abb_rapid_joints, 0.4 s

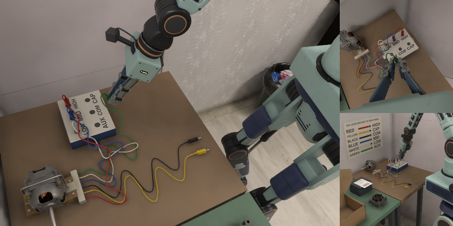R joints 13 37 2 110 -8 6 2, 611 -110 143, 45 -8 -89, -10 -99 4, 12. Torso joints 406. Base. Camera 641 377 705, -22 -57 -79, -96 25 10
MoveAbsJ [12.9,37.2,2.4,109.8,-8.2,6.1,2.0], vmax, fine, tool0;
g_MoveTo 12.1;
Set_torso [406.4];
Set_base [0.0,0.0,0.0];

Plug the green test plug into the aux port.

MoveAbsJ [6.2,43.7,-3.4,115.6,-5.0,-22.6,5.8], vmax, fine, tool0;
g_MoveTo 0.0;
Set_torso [407.3];
